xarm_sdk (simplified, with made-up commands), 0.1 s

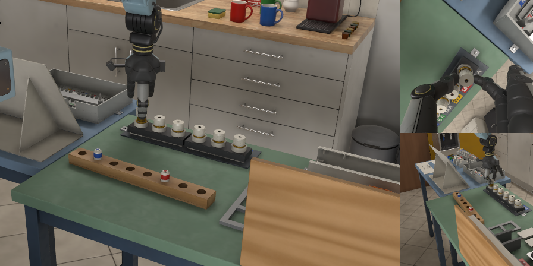R 849 124 86, 6 5 -100, 78 62 8, 28, tips 0 -27 175, 30 102 174, 0 24 177, -30 105 172. Camera -410 -792 742, 79 45 -43, 51 -86 5
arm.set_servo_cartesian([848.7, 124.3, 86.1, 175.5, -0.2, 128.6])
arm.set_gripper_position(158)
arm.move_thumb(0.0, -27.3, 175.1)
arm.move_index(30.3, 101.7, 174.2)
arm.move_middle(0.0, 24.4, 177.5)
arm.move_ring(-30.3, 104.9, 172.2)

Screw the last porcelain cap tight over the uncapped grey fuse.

arm.set_servo_cartesian([847.9, 124.7, 80.9, 175.5, -0.2, 128.6])
arm.set_gripper_position(77)
arm.move_thumb(0.0, -16.1, 171.6)
arm.move_index(30.3, 107.7, 169.9)
arm.move_middle(0.0, 7.7, 171.6)
arm.move_ring(-30.3, 104.8, 172.3)
